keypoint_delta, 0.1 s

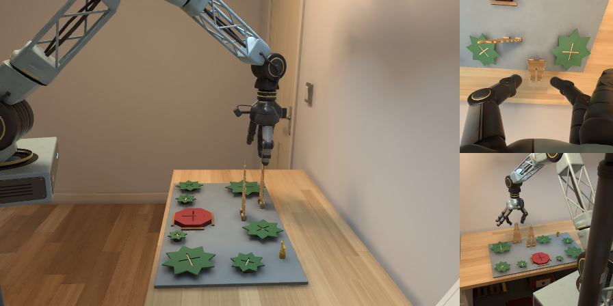R 117 339 1130, -1 100 0, -7 0 100, 56, tips 0 -41 176, 30 123 159, 0 38 178, -30 123 159. Camera 529, 1 29 96, 100 -3 0

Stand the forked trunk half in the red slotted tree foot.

R501533501500500504500500495t500500500i500502498m500500500r500502498
